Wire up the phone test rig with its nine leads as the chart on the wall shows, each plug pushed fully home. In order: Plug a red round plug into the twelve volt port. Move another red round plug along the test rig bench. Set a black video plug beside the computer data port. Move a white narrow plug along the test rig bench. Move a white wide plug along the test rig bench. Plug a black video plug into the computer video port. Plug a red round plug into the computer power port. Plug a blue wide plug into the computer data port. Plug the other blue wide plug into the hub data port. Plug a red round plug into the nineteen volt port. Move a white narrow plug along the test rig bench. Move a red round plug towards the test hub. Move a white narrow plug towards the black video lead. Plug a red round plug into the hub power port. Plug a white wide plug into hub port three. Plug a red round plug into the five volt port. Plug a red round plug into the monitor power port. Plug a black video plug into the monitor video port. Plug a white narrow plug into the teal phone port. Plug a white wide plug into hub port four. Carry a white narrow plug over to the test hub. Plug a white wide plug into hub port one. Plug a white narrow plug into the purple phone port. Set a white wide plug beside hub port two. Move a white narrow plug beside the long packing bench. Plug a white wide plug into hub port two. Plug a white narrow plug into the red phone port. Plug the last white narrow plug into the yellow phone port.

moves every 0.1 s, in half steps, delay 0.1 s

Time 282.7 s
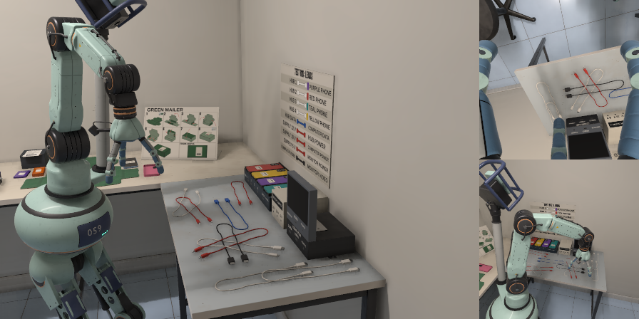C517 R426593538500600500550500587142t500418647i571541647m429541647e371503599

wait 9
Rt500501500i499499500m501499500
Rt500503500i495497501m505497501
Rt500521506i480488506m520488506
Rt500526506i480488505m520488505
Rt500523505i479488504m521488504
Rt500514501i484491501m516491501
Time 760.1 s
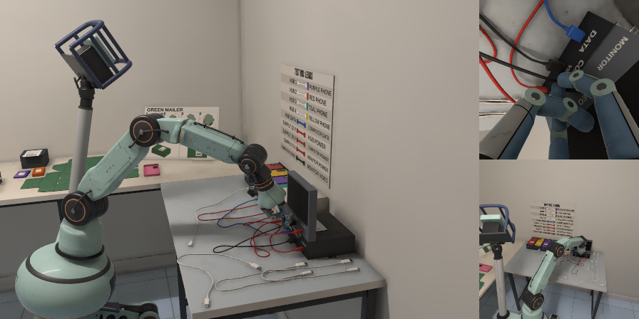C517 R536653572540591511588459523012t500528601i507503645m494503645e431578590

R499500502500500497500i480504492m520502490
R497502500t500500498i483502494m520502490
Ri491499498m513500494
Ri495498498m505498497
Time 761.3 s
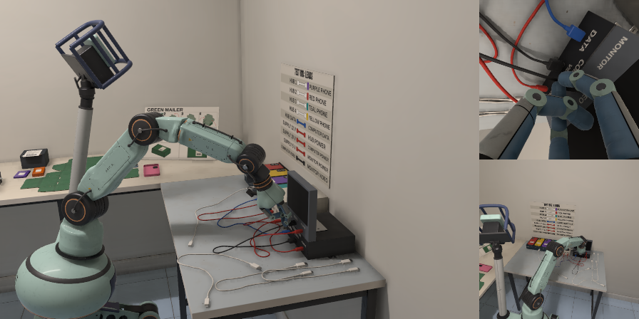C517 R536652572541591510588458523012t500528603i508503646m495503645e430577591

Ri508505500m491505501
Ri509506500m491506501
Ri507505501m491505501
Ri509507502m490506502
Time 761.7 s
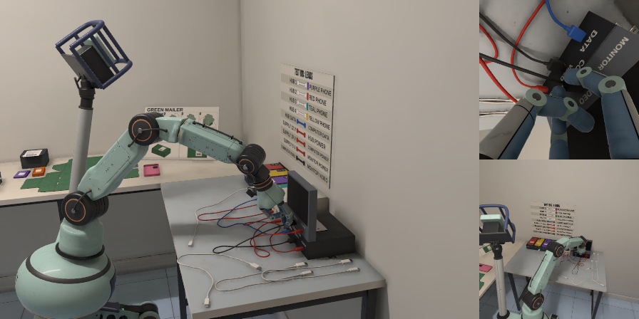C517 R536653571541591510588458523026t500528600i516509646m486508646e430577591

Rt500500501i504503501m490507502
Ri501500500m497502500
Rt500500502i498498500m502499500
hold
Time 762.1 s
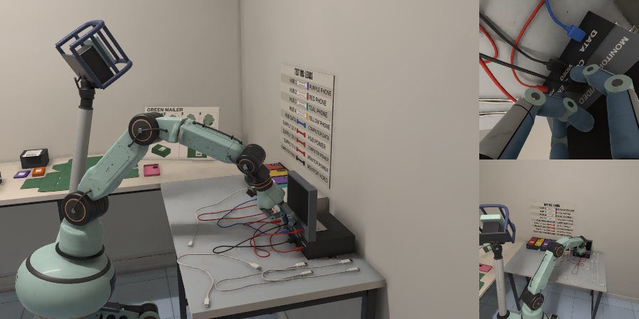C517 R536653572541591510588458523034t500528602i520511647m479512647e430577591

hold
R494476498t500477521i500500486m501500486
R482456497500504500500t500453529
R447456502498524506500t500460523m498501489
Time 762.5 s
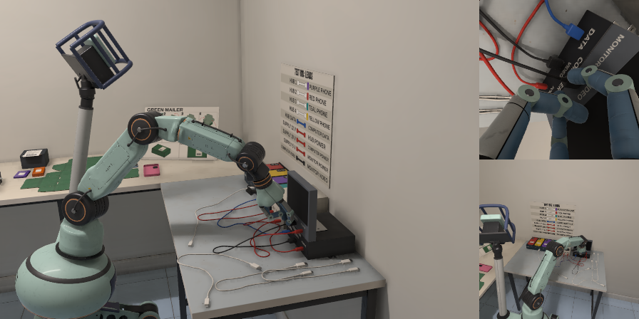C517 R534648571541591510588458522014t500507622i517510636m483510636e427575591

R415470508499546512500t500476510
R400490512500560514500t500488504i501501499m499500499
R401510511500564517500t500493503
R406520511503568520500
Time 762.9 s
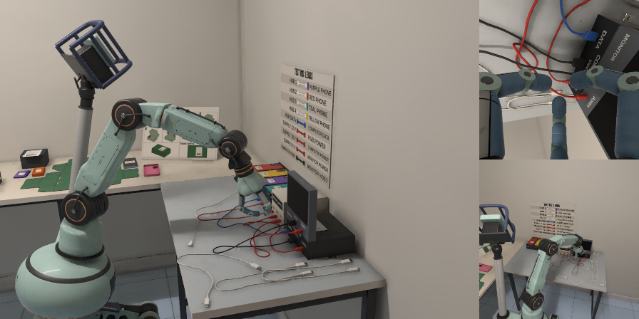C517 R517645572535594497593465491026t500481633i519511633m481511633e416566597

R406522511506572519500t500499500
R409522511507572517500t500500499
R410520509510572517500
R413520509511570515500
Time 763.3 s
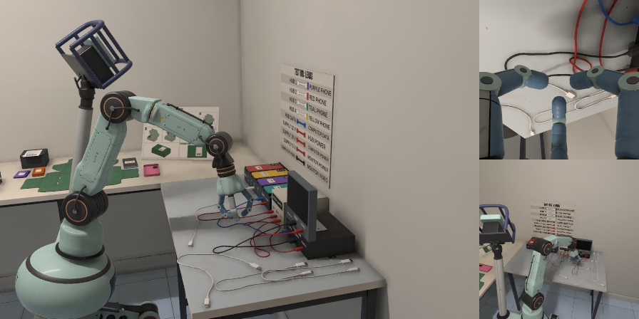C517 R494650575517598487575479438028t500478633i519511633m481511633e404560602

R410520509512572514500
R410522509513570512500
R405522509515568510500
R401520508515564506500
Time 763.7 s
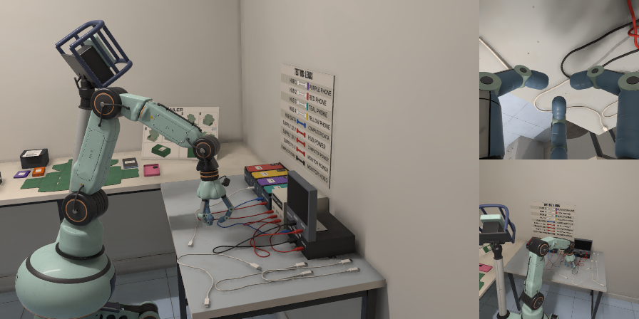C517 R474655577504600492535491407028t500478633i519511633m481511633e396557603

R404520507514558505500
R424516507511542505500
R449512506508526503500
R476506503504512501500
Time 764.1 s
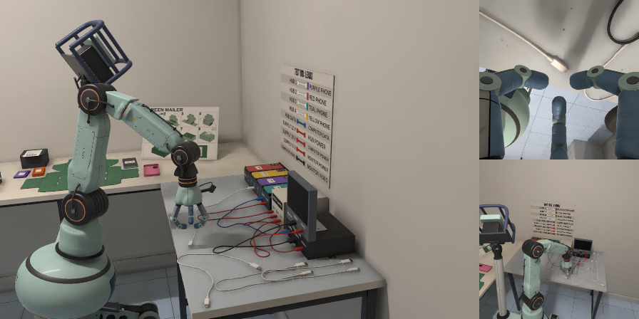C517 R457658579500600500502500400028t500478633i519511633m481511633e386554606

hold
R500500500499500502500
R500500500
hold
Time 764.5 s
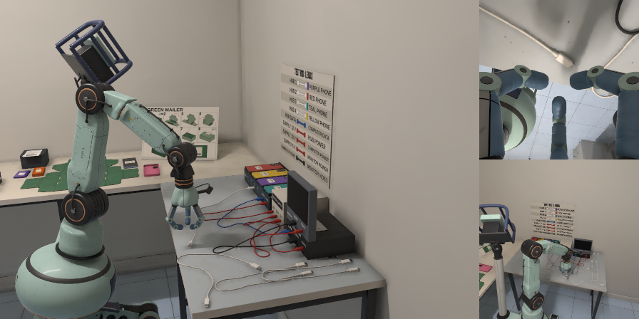C517 R456659579500600500501500400028t500478633i519511633m481511633e386554606

Rt500507503
Rt500510506
Rt500517498
Rt500522488
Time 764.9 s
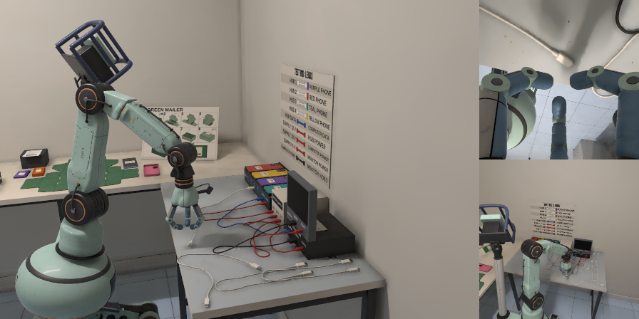C517 R456659579500600500501500400023t500486637i519511633m481511633e386554606

Rt500521487
Rt500519485
Rt500517483
Rt500516482
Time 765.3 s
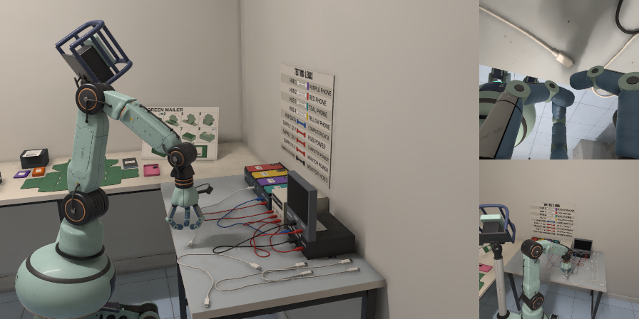C517 R456659579500600500501500400023t500515617i519511633m481511633e386554606

Rt500513484
hold
hold
R503508502500502500500
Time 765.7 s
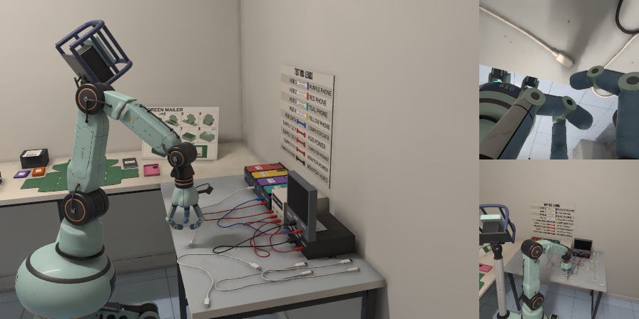C517 R456659579500600500501500400032t500528602i519511633m481511633e386554606

R505520506500504500500t500500501
R509534509500510500500t500500501
R510544510500514500500
R509550509500514500500
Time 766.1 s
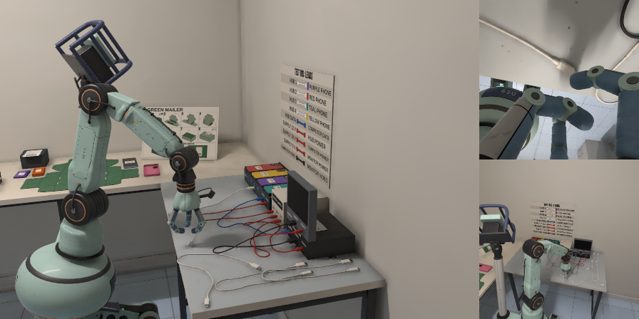C517 R458665580500600500494500400032t500528602i519511633m481511633e390555605

R505548506501512498500
R502536504
R500524503500502500500
R500514500
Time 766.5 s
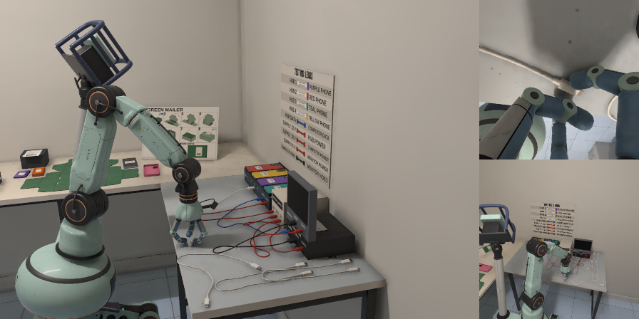C517 R459673581500600500489500401032t500528602i519511633m481511633e395557603

R500510500
R500506500
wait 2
R499500502
R500498503
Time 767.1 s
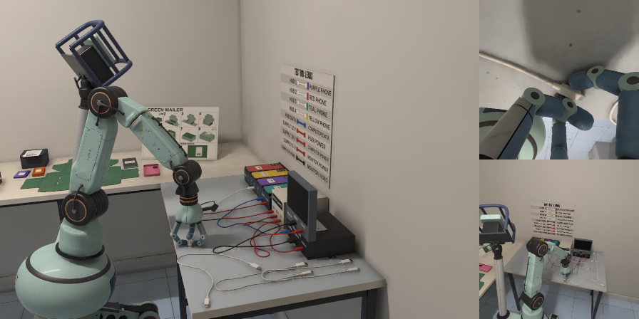C517 R459675581500600500489500401032t500528602i519511632m481511632e396557603

hold
hold
hold
hold
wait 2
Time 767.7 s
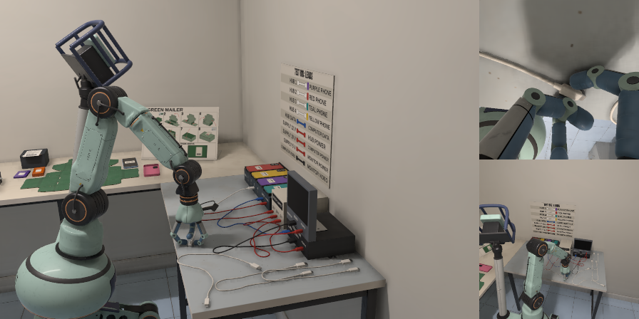C517 R459674582500600500489500401032t500528602i519511633m481511632e396557603

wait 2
Ri493496502m507496502
Ri490494498m510494498
Ri490494497m510494497
Ri489493494m511494494
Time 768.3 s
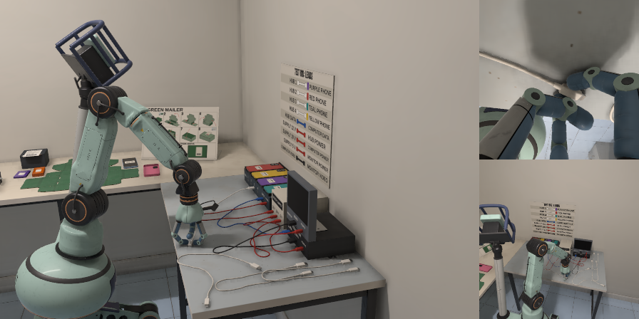C517 R459674582500600500489500401023t500528602i513507633m487507633e396557603

Ri488494493m512495493
Ri488496493
Rt500500498m512498493
Ri488499494
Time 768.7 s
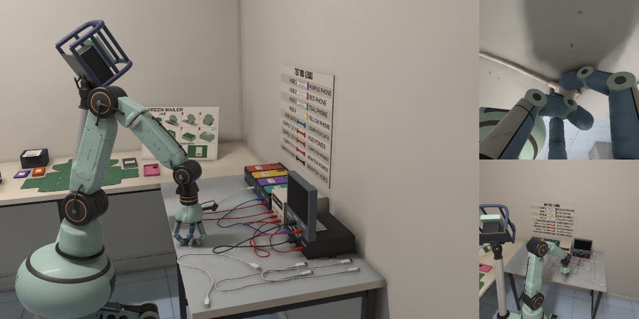C517 R459674582500600500489500401020t500528602i513503633m487503633e396557603

hold
hold
R500492500
R500482500
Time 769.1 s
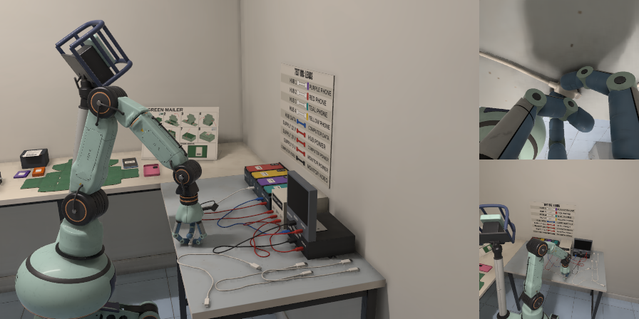C517 R459674582500600500489500401020t500528600i513503633m487503633e395557603

R500470500
R500462500
R500468500
R500480500
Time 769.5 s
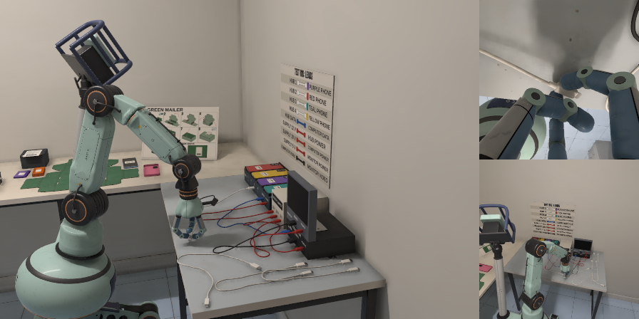C517 R459667582500600500489500401020t500528600i513503633m487503633e391556604

R501490498
hold
hold
hold
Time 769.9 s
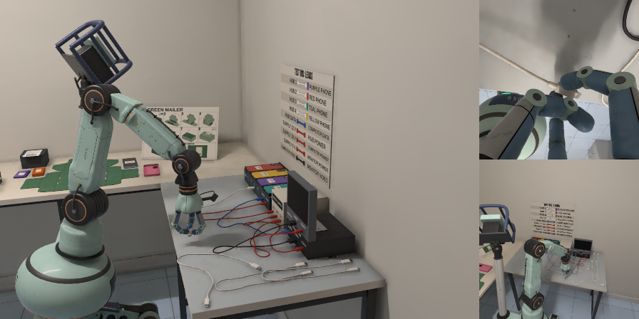C517 R459666581500600500488500401020t500528600i513503633m487503633e391555605

R503480502
R509460509500496500500
R529456528500480500500
R551464549500462500500
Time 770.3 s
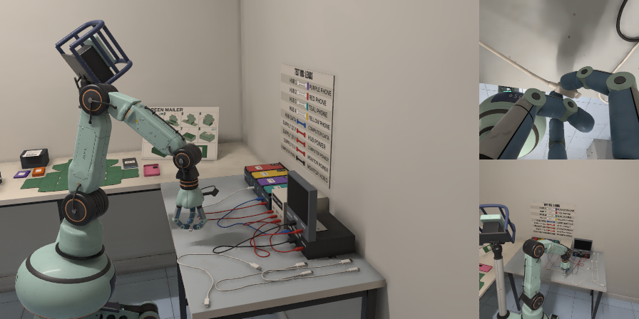C517 R462659584500600500495500400020t500528600i513503633m487503633e389555605

R563478560502450501500
R565486561502442501500
R563490560501438498500
R561492559501434498500
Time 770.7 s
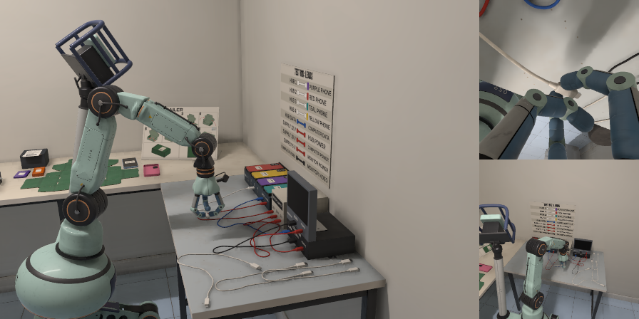C517 R474655596499600500530500405020t500528600i513503633m487503633e395557605

R558492556501432498500
R558492556503432500500
R558492554503434500500
R559494555501432498500
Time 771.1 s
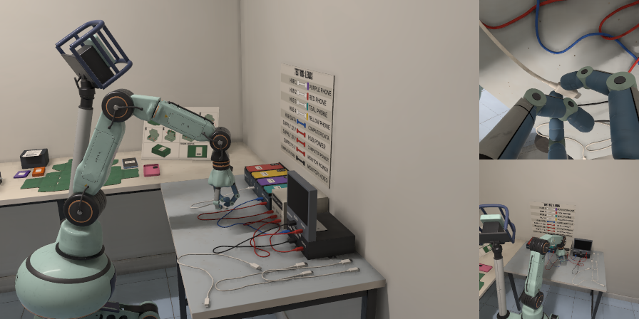C517 R488653609499600500577500437020t500528600i513503633m487503633e407562606

R556494555501434498500
R558492556501434498500
R560492557500434500500
R563492560502436501500
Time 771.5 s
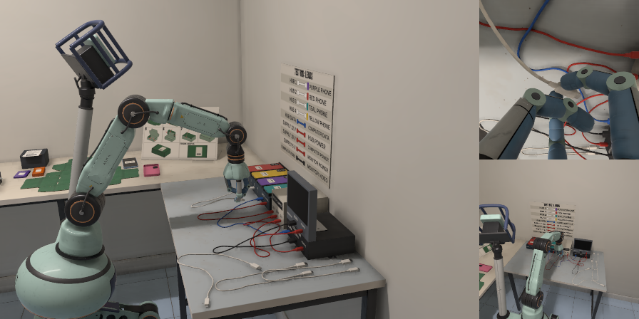C517 R501651621500600499598500481020t500528600i513503633m487503633e418568610

R563492560503440500500
R560492557501446498500
R548494547501460498500
R534496532501476498500
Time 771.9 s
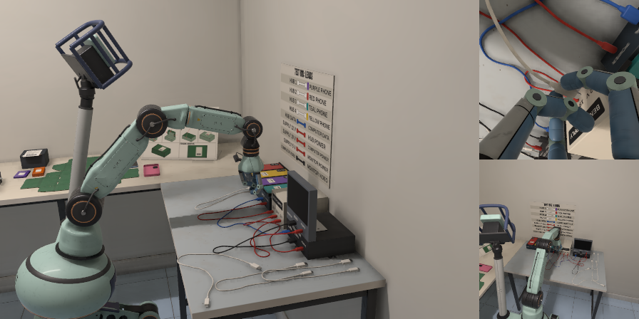C517 R513649632499600500598501518020t500528600i513503633m487503633e428576614

R518498516
hold
hold
hold
R497504510501498498500
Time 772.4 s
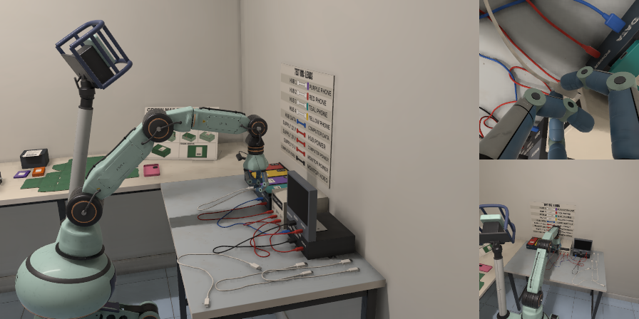C517 R516649635500600500597500524020t500528600i513503633m487503633e432580616

R496510527
R494516543502498497500
R493520554505498493500
R491524557505498493500
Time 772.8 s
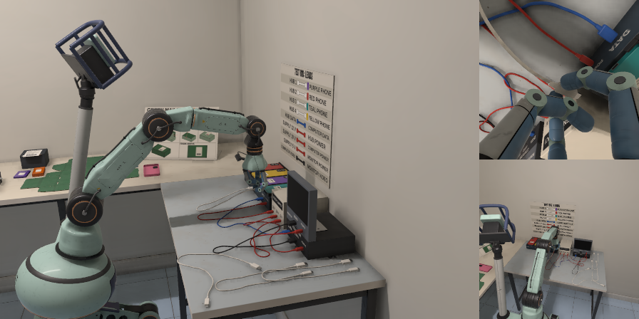C517 R515652642502600501597498526020t500528600i513503633m487503633e431580618

R494526553505498493500
R502526536503496495500
R508520516502498497500
R508512503
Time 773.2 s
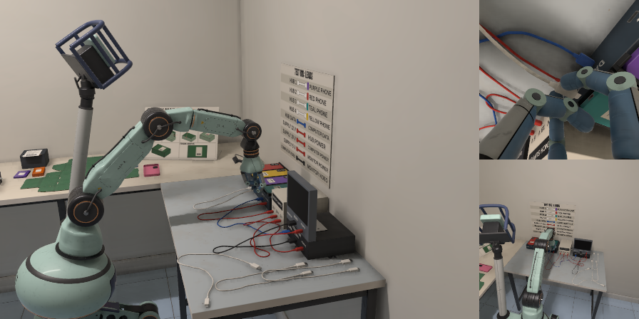C517 R515657652506600504596493528020t500528600i513503633m487503633e431581621

hold
hold
hold
R507498500497500500500
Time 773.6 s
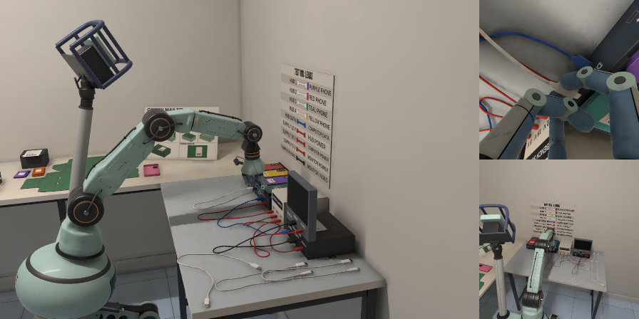C517 R516658652506600504596493528020t500528600i513503633m487503633e431581621

R516498502496498499500
R517500504
R513500502
R510500503
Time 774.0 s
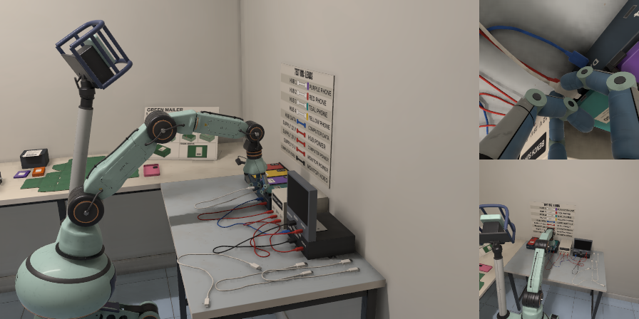C517 R518658652506600503596493529020t500528600i513503633m487503633e433583622

R509500501
R509502501505500496500
R507500500513502492500
R507500500525502493500
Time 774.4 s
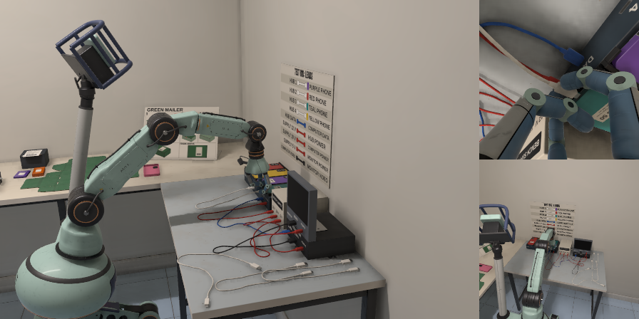C517 R520658653507600504596492528020t500528600i513503633m487502632e434585622

R507500500528500495500
R508498499513500492500
R508498503495502489500
R507500505479500488500
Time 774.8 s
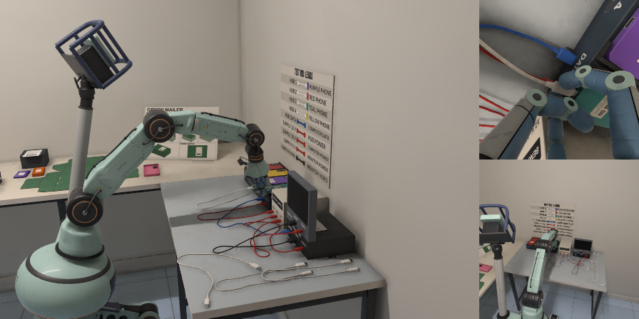C517 R521658653513598517595482526020t500528600i513501633m487501632e431580619

R505502503468500487500
R504502505466500486500
R504500505468500487500
R503500502487500491500
